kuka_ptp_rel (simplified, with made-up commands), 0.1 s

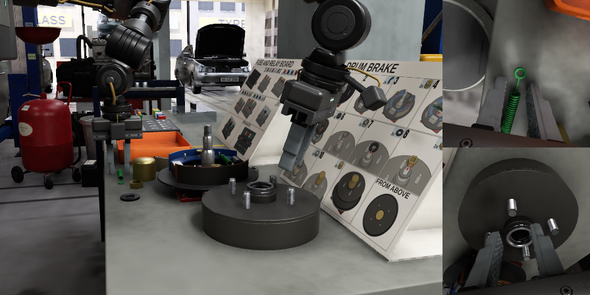R joints 100 26 -126 74 -60 35 6, 573 -253 119, -22 22 -95, -72 -70 0, 32. L joints 85 19 -125 129 -63 -26 104, 330 174 13, 0 0 -100, 100 -2 0, 24. Torso joints 782. Camera 290 -846 274, 27 94 -21, 96 -27 0

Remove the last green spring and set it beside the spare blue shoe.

R: PTP_REL {A1 0.05, A2 0.05, A3 0.02, A4 0.09, A5 -0.02, A6 -0.02, A7 0.02}
L: PTP_REL {A1 1.45, A2 -0.19, A3 0.23, A4 1.27, A5 -0.31, A6 0.95, A7 1.34}
